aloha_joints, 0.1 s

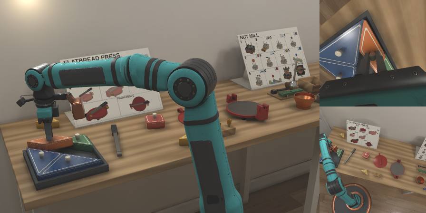R joints -83 8 92 0 80 146, 139 674 944, 0 0 -100, 89 46 0, 17. Base. Camera -957 -107 1593, 88 29 -39, 30 -95 -2
[-1.457, 0.140, 1.609, -0.003, 1.392, 2.547, 0.15, 0.000, 0.000, 0.000]

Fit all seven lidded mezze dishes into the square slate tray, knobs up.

[-1.456, 0.141, 1.620, -0.003, 1.378, 2.546, 0.00, 0.000, 0.000, 0.000]
